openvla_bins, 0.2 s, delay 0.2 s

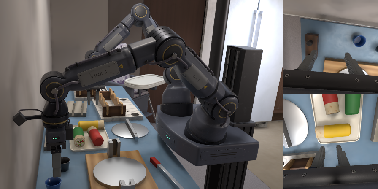R -243 40 1379, -6 96 28, -95 3 -30, 28. L -235 193 764, -6 96 29, -31 -29 90, 69. Base. Camera 590, 6 -96 -29

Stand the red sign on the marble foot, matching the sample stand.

97 139 105 128 128 128 64 128 128 128 128 128 128 160 128 128 128
